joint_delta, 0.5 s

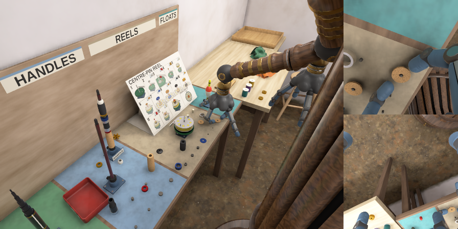R joints 37 27 -88 105 28 -104 -32, 506 6 185, 0 0 -100, 0 100 0, 195, tips 0 -110 179, 109 0 179, 0 109 179, -109 0 179. L joints -42 54 126 88 -49 -60 72, 517 341 8, 0 0 -100, 78 -63 0, 41, tips 0 31 163, 144 0 159, 0 -30 162, -143 0 161. Torso joints 566. Base. Camera -391 301 764, 74 24 -63, 31 -95 0

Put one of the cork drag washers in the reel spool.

L499500501501501500499490t500494500i502500498m500505500r496500496 B500500500
